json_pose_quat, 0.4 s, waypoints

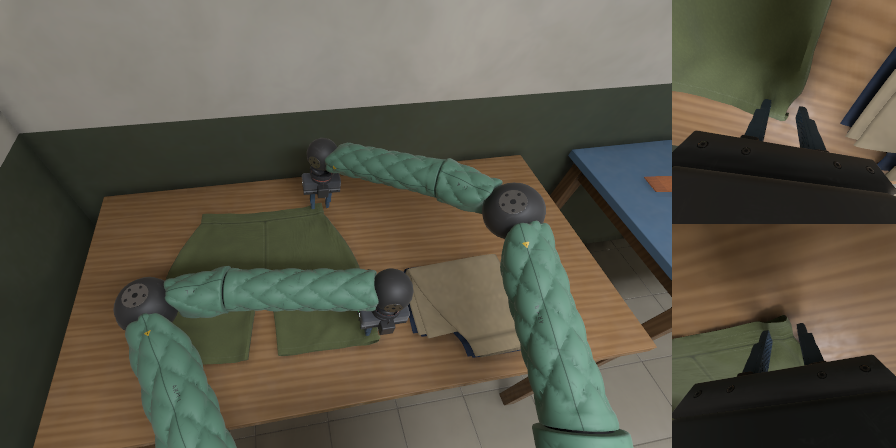R 951 54 34, 0 4 -100, 0 -100 -4, 36. L 519 -26 35, -1 3 -100, 0 -100 -3, 36. Base. Camera 205 163 913, 59 -13 -79, -17 -98 3
{"right": {"position": [0.951, 0.054, 0.034], "rotation": [0.019, -1.000, 0.000, 0.001], "gripper": 0.036}, "left": {"position": [0.519, -0.026, 0.035], "rotation": [0.017, -1.000, -0.001, 0.003], "gripper": 0.036}, "base": [0.000, 0.000, 0.000]}

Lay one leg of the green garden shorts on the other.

{"right": {"position": [0.949, 0.056, 0.015], "rotation": [0.027, -1.000, 0.000, -0.002]}, "left": {"position": [0.520, -0.027, 0.017], "rotation": [0.022, -1.000, 0.000, 0.000]}}
